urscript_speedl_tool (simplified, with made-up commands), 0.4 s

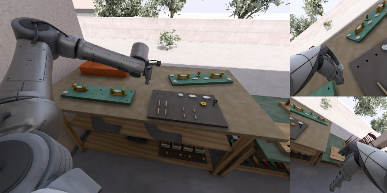R 613 227 82, 0 100 0, 49 0 87, 104, tips 9 -10 133, 25 112 135, 7 113 135, -11 113 131. L 21 374 615, 4 100 -1, -21 0 -98, 11, tips 16 -31 123, 18 -69 123, 7 -48 68, -11 -47 60. Base. Head 29 39. Camera 481, 0 63 78, 100 0 0

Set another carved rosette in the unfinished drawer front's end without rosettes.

right: speedl(in_tool([0.001, 0.000, 0.000, 0.00, 0.00, 0.00]), a=5)
right: rq_move(0)
right: set_thumb([0.000, 0.000, 0.000])
right: set_index([0.000, 0.000, 0.000])
right: set_middle([0.000, 0.000, 0.000])
right: set_ring([0.000, 0.000, 0.000])
left: speedl(in_tool([-0.215, 0.018, 0.031, -0.01, 0.08, 0.04]), a=5)
left: rq_move(255)
left: set_thumb([0.000, 0.000, 0.000])
left: set_index([0.000, 0.000, 0.000])
left: set_middle([0.000, 0.000, 0.000])
left: set_ring([0.000, 0.000, 0.000])
set_base([0.000, 0.000, 0.000])
set_head([0.00, 0.00])
